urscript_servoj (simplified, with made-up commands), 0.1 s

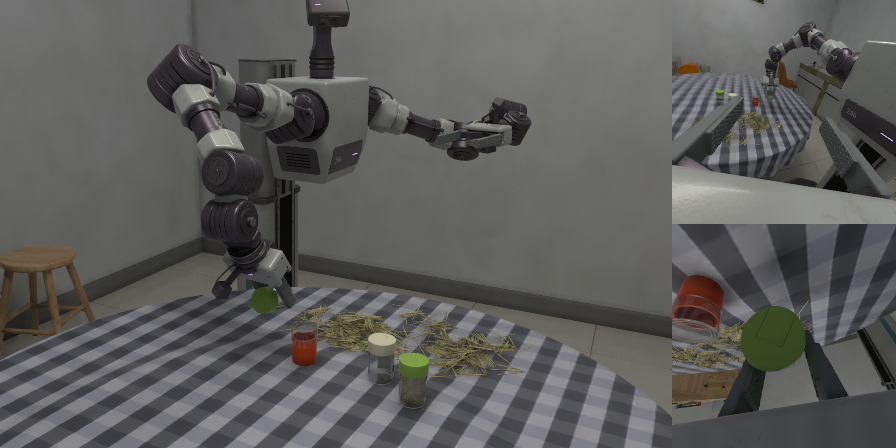R joints 18 111 -63 96 -41 50 7, 234 -522 82, 8 57 -82, -99 13 -1, 42. L joints 61 43 -43 106 -55 51 -119, 414 33 328, -39 -92 -7, -92 39 -3, 104. Torso joints 649. Camera 801 -1477 546, -41 87 -27, 90 43 2
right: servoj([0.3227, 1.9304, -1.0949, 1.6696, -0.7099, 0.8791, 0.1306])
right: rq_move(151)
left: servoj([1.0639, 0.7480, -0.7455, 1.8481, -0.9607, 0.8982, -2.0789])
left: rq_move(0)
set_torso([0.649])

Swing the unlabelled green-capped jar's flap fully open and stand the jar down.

right: servoj([0.3212, 1.9512, -1.0775, 1.6765, -0.7258, 0.9021, 0.1307])
right: rq_move(174)
left: servoj([1.0649, 0.7467, -0.7460, 1.8475, -0.9610, 0.8968, -2.0782])
